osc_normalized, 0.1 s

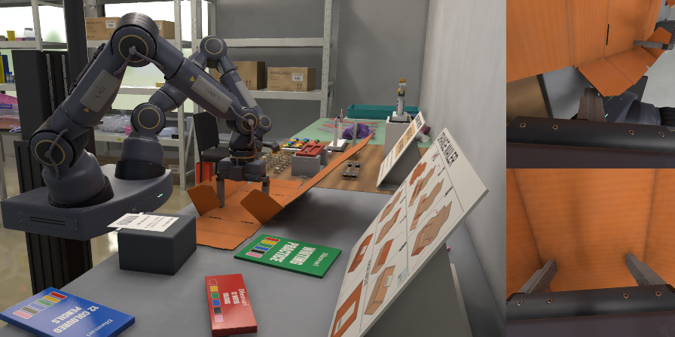R 482 -41 835, 0 0 -100, 100 -5 0, 110. L 373 198 846, -12 -78 -62, -10 -61 79, 0. Base. Camera 837 -1050 1195, -30 92 -24, 95 31 1

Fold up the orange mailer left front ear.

[0.000, 0.000, 0.000, 0.000, 0.000, 0.000, -1.00, 0.095, -0.019, 0.019, 0.000, 0.000, 0.000, 1.00, 0.000, 0.000, 0.000]
